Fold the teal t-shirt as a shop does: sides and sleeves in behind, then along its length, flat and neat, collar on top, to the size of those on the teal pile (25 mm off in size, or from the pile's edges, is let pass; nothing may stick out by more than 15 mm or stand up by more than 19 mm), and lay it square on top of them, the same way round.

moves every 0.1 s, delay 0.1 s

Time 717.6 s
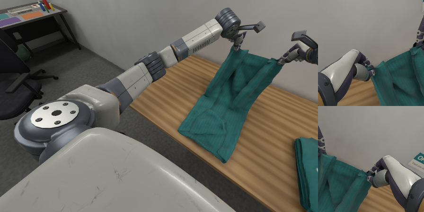C554 R633577369499591541558467574000t515539623i517552624m507545563r490543556l478542551e614562250 L596577397540591509442533426000t515461623i516445625m507454562r490457556l478458551e489570348 E539554

R492495489498500502500e507495491 L492496489498500501500
R491495488e507498491 L491496489
R491495488498500501500e506498491 L491495488498500502500
R490497487498500501500 L490495487
R489497487 L490496486498500501500
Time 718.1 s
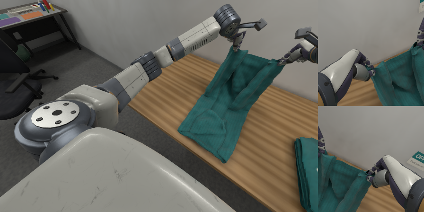C554 R629575363497592538559471575000t515539623i517552624m507545563r490543556l478542551e617561246 L592575391538592506441529425000t515461623i516445625m507454562r490457556l478458551e485571349 E539554

R489498486499500502500 L489499486498500501500
R489499485 L488499485
R488500484498500501500 L488500484499500502500
R487500484498500501500 L487501484499500502500
R486500484 L487500483498500501500
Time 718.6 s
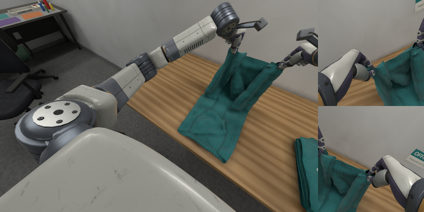C554 R623574356496593536560473576000t515539623i517552624m507545563r490543556l478542551e620562240 L586574384536593504441526424000t515461623i516445625m507454562r490457556l478458551e480574350 E539554

R487501483499499501500 L486501483
R486501482499499501500 L486501482499500501500
R486501482 L486501482e487502502
R486502483 L487502482
R487504483 L487505483
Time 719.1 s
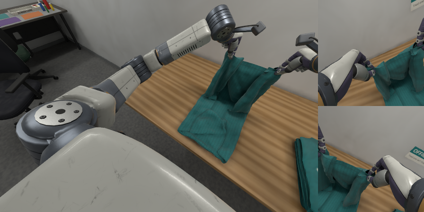C554 R616575347494593535559475576000t515539623i517552624m507545563r490543556l478542551e622565234 L579575375535594503441525423000t515461623i516445625m507454562r490457556l478458551e474576351 E539554

R486508483500500499500e505504485 L487508483501501499500
R487511482501500499500 L486510483
R486514482502500498500 L486514482502500498500
R487515483503500498500 L487515483503500498500
R486518483503500498500 L487517483503500498500
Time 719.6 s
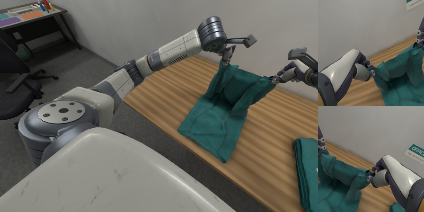C554 R610579339496593537559473576000t515539623i517552624m507545563r490543556l478542551e624567228 L573579367537593504441527424000t515461623i516445625m507454562r490457556l478458551e467581350 E539554

R487519483503500498500 L487518483503500498500
R487518483503500497500 L487519483503500498500
R487517483503500497500 L487518483503500497500
R487517484503500498500 L487517483503500497500
R487518484503500498500 L487517484503500497500
